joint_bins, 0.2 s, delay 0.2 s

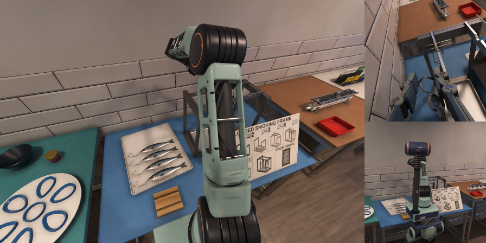R joints 16 37 14 75 -67 78 -73, 605 -300 398, 1 -83 -56, -100 0 -1, 29. Torso joints 342. Base. Head -19 44. Camera -2 107 743, 68 -24 -69, -33 -94 0

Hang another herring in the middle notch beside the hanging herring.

128 128 128 128 128 128 128 47 128 128 128 128 128 128
